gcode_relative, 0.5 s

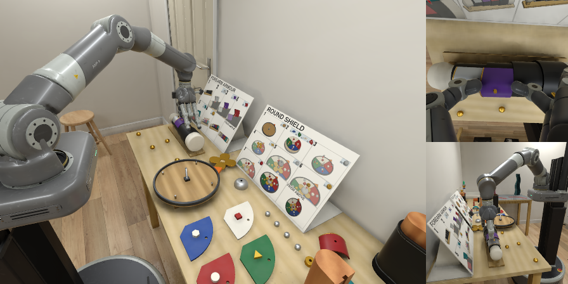R 514 536 109, -7 -1 -100, 18 -98 0, 49, tips 0 -38 162, 30 116 165, 0 35 164, -30 122 159. Base. Camera 330 -549 657, 25 81 -53, 96 -30 0

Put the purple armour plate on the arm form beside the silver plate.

G91 G1 X0.0 Y0.0 Z0.0 A0.0 B0.0 C0.0 S55.8
M100 (thumb) 0.0 -6.0 6.2
M100 (middle) 0.0 7.0 7.1
M100 (ring) 0.0 -4.1 2.8
